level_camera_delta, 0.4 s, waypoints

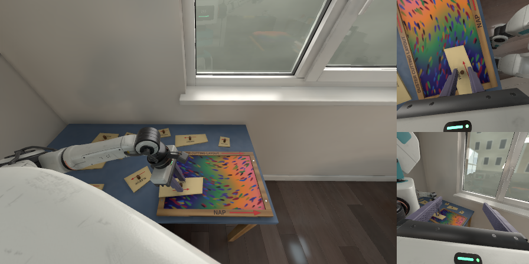R 435 63 -89, -47 13 87, 88 8 46, 128. L -70 537 233, 25 97 -4, -13 -1 -99, 32. Base. Head 26 46. Camera 583, 0 72 70, 100 0 0

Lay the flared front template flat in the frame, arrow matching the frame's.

R500500500 L500505500500500500468 B500500500 E499499
